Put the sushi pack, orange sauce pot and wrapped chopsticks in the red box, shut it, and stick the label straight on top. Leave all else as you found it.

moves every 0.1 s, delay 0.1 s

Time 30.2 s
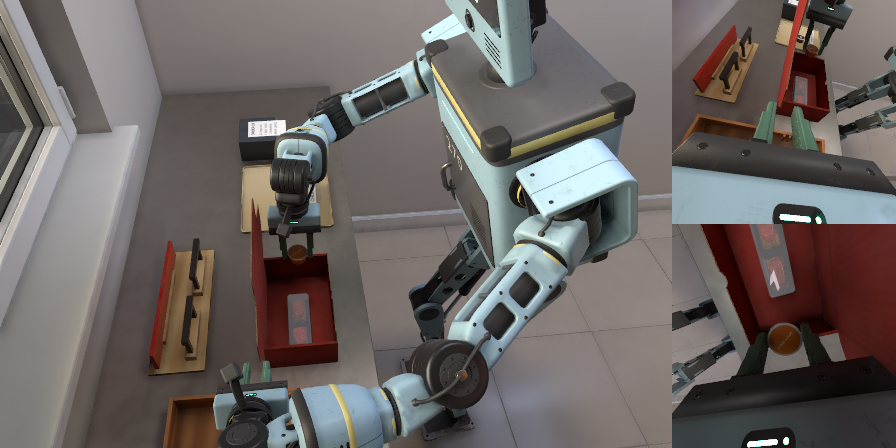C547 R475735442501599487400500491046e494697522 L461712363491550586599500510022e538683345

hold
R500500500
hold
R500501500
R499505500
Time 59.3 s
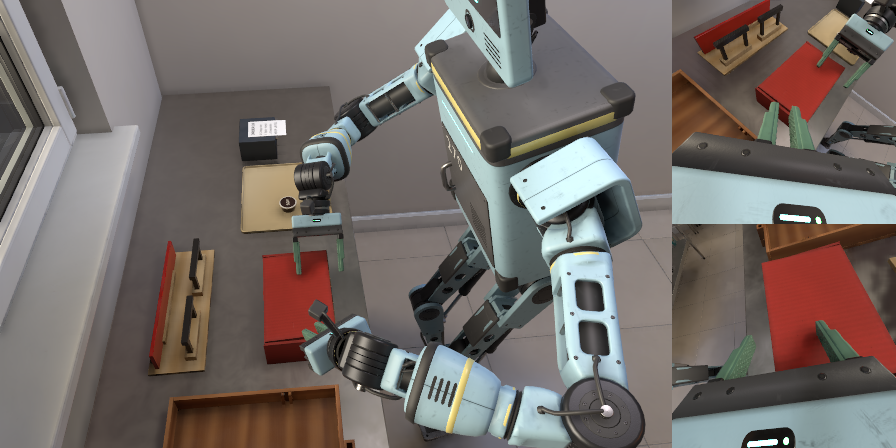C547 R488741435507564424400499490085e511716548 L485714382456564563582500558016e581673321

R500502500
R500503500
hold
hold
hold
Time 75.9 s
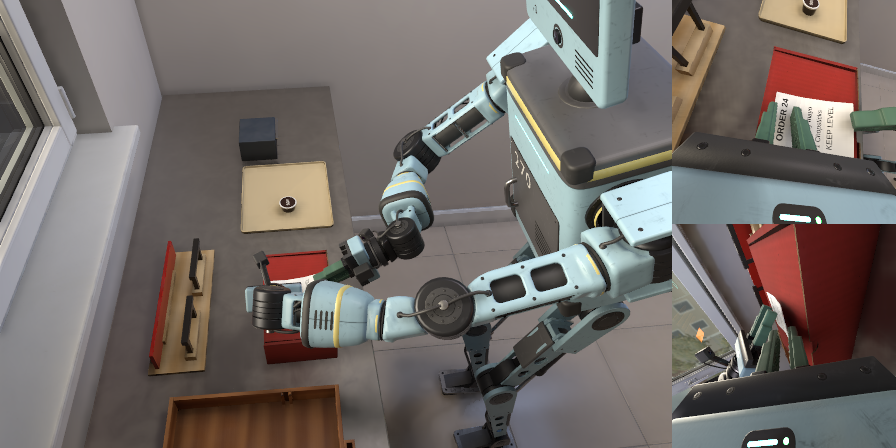C547 R487739426411537473538593504013e550720517 L463740425492570571600501510020e542687375

R501499500 L501506500
R504498501
R507499502
R511500502
R515500503
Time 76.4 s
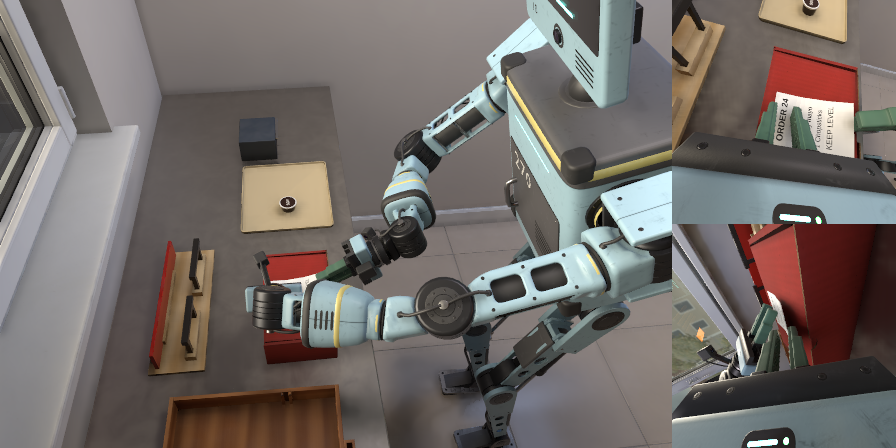C547 R488738427411537473538593504013e550721518 L463740425492570571599501510020e542687375

R514500503
R510500502
R505500501
hold
hold
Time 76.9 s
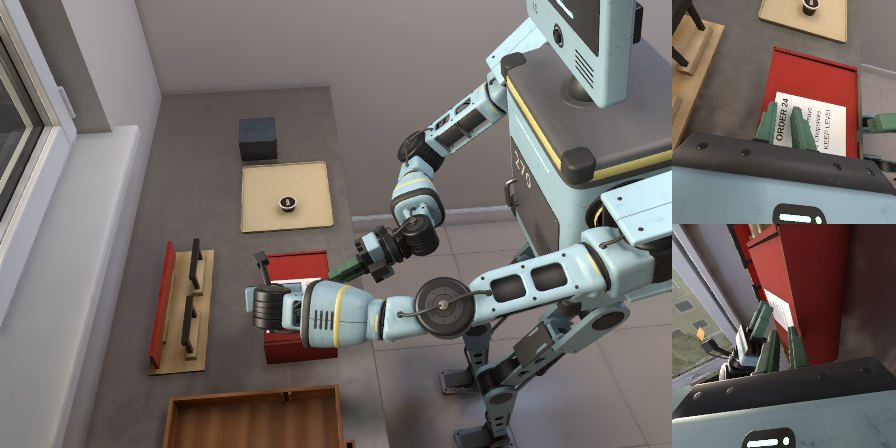C547 R495738428411537473538593504013e553723519 L463740425492570571599501510020e542687375

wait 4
R498500499
hold
R499501500
hold
R500499502 L501505500
R502492508 L501501500
R505485514e496495514 L503496500499499498500
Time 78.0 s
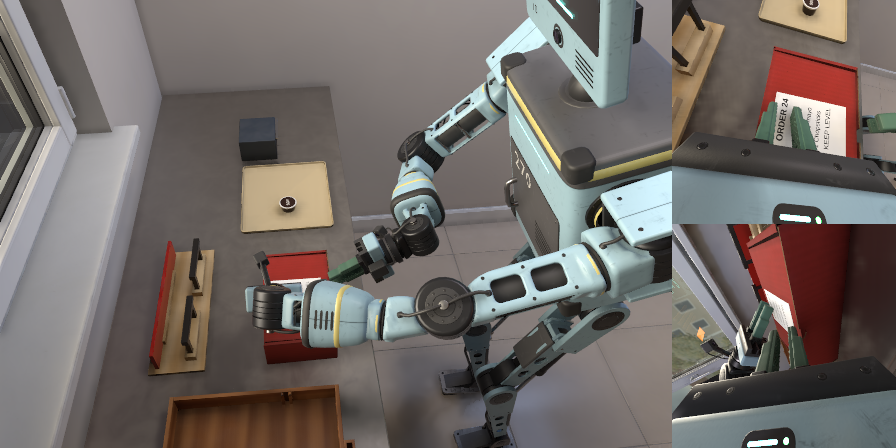C547 R495737428411537473538593504013e553723520 L463740425492570571599501510020e542687375

R506483515 L511494501
R506484513 L520495502
R505485513 L526499502
R505483515 L529501502
R506482517501500501500 L529504503
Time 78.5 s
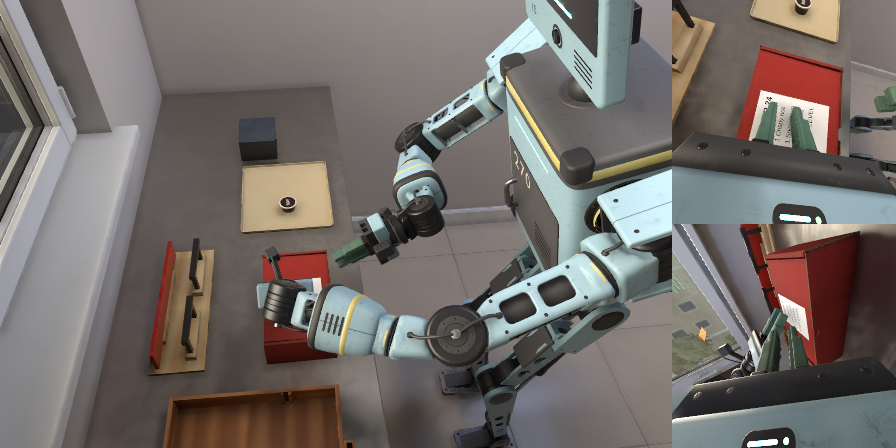C547 R498729436411537473538593503013e551720527 L470738426493571570599499511020e547691362

R507481518 L519509502
R506483516500500500500 L506511501
R503491509 L500507501
L500504501e499498501
L500499501
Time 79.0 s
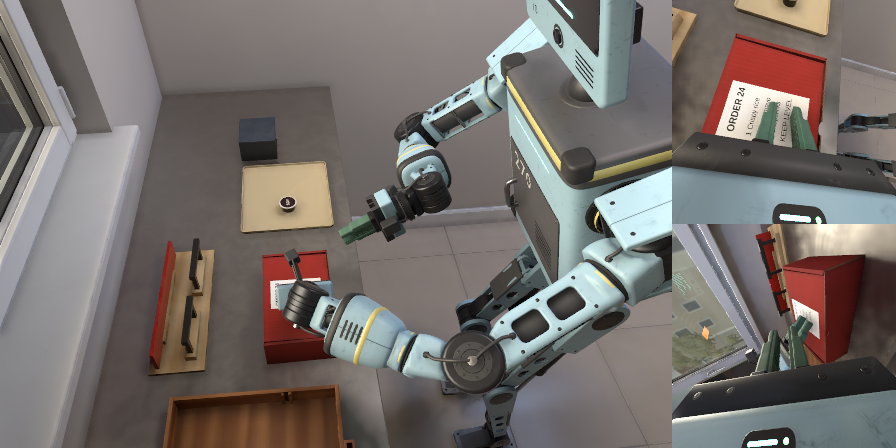C547 R501720444411537473537593504013e551718534 L478740426492571570599500511020e552695355

L500494504
L498494515
L497498521
L499507514
L500510504
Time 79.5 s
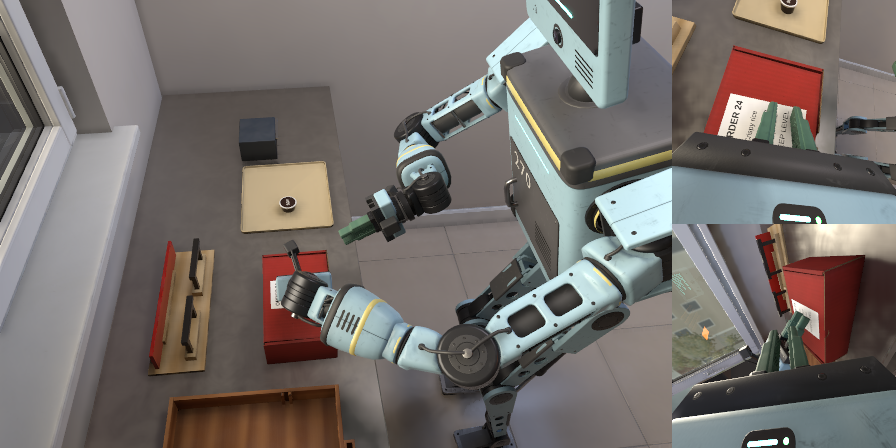C547 R501720444411537473537593504013e551718533 L478739432493571570599499511020e550694357

L500508499
L500504499
L499499499
L495494499
L482494497
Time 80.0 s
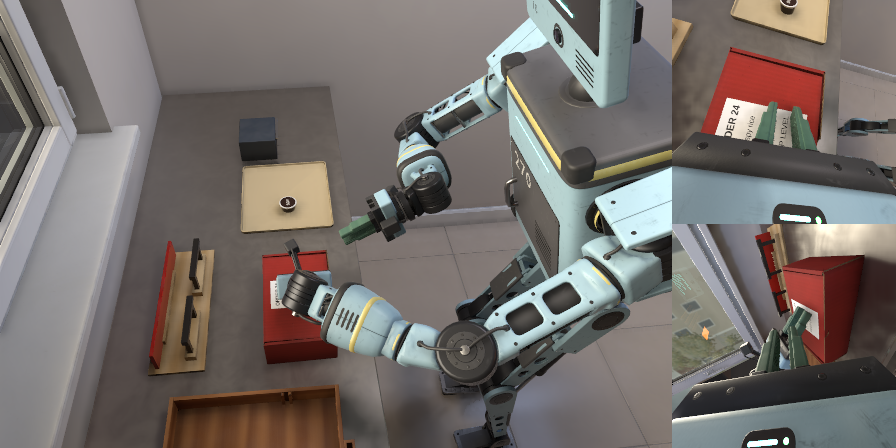C547 R501720444411537473537593504013e551718533 L478740433493571570599499511020e550695359

L472497497
L470501498
L481505499
L494510499
L499508498
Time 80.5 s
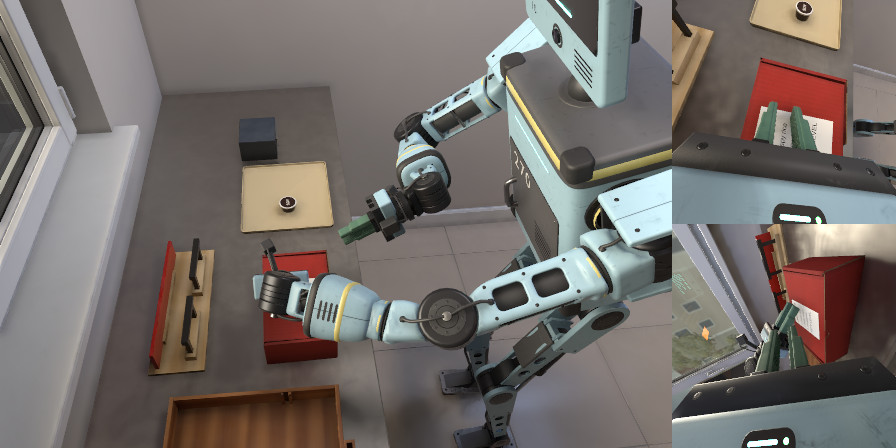C547 R500720444411537473537593504013e551718533 L466739432493571570599499510020e543690372

hold
L500501498
L500496494
L502495475
L504497459e506498471
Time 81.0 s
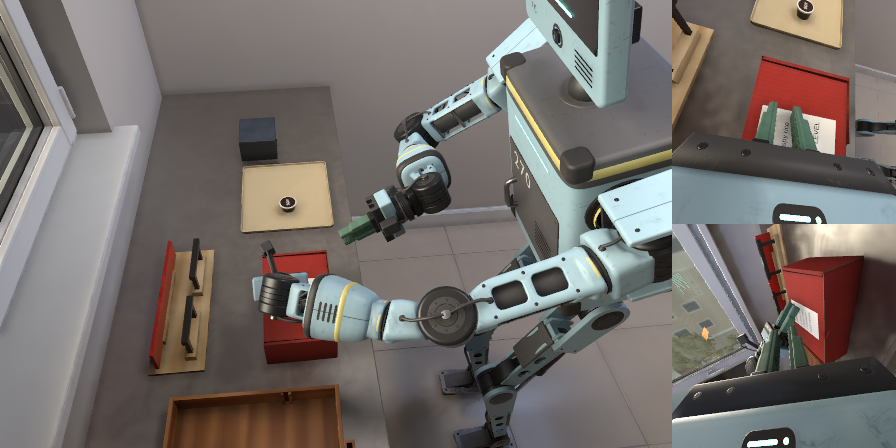C547 R500720444411537473538593504013e551718533 L466739431493571570599499511020e543690372

L504506468
L502509488
L501508500
hold
L501501501
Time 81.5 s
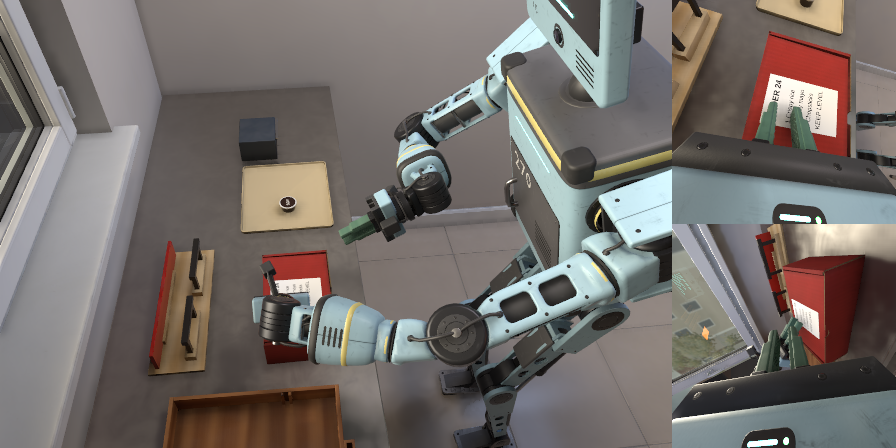C547 R501720444411537473537593504013e551718533 L467740419492571570599500511020e546690364

L504496501
L515495502
L528496503
L533501503
L521506502
